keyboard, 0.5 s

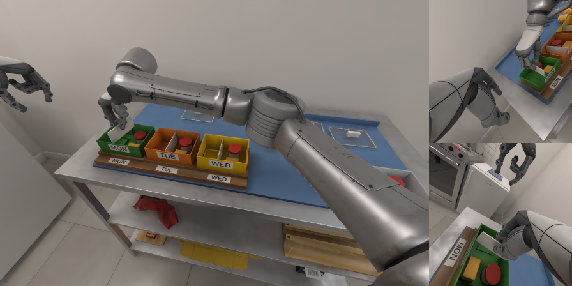R -308 365 490, -7 100 3, -93 -8 36, 0, tips 17 43 134, 25 58 135, 7 58 135, -11 47 60. L -502 265 461, 1 100 0, -50 0 -86, 28, tips 14 -20 134, 16 -82 135, 7 -47 80, -11 -44 71. Base. Head 0 42. Camera 487, 0 67 74, 100 0 0

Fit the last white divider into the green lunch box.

R> f1 w1 q10 thumb 0 1 1 L> x1
